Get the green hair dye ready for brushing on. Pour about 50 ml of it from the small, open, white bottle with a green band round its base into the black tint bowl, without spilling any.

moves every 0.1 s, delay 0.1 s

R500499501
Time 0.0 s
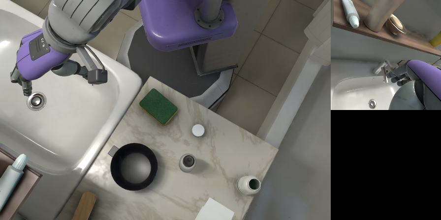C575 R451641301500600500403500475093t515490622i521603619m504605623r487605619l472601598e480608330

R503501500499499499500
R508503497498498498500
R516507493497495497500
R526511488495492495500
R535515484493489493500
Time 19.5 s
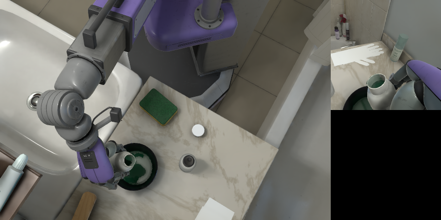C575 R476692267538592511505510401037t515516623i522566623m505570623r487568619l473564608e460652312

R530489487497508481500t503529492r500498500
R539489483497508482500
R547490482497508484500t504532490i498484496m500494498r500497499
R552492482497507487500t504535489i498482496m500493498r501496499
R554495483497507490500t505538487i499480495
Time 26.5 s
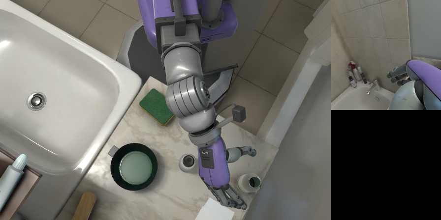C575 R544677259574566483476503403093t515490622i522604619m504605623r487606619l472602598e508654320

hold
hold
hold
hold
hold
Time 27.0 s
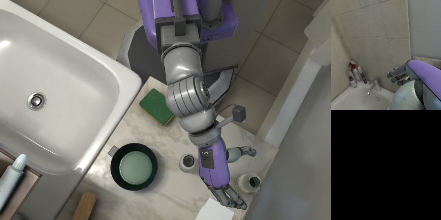C575 R544677259574566483476503403093t515490622i522604619m504605623r487606619l472602598e508654319

hold
hold
hold
hold
hold
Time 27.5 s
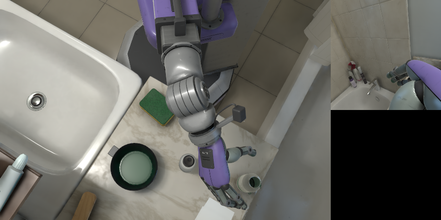C575 R544677259574566483476503403093t515490622i522604619m504605623r487606619l472602598e508654319

done
